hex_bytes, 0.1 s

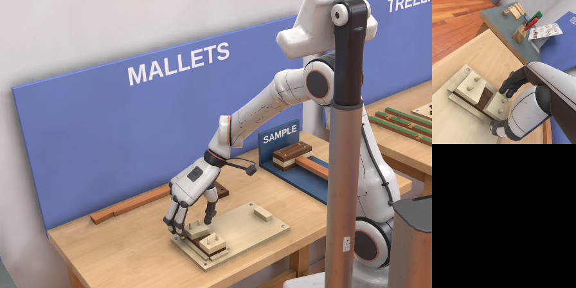R -116 918 1320, -8 99 14, -82 1 -57, 69, tips 21 21 177, 34 111 178, 9 111 178, -14 57 88, -31 56 79. Base. Camera 973, -3 45 89, 100 6 0

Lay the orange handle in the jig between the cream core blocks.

7F48007C38008008007EF800800800800800800800800800800800800800800800800800800
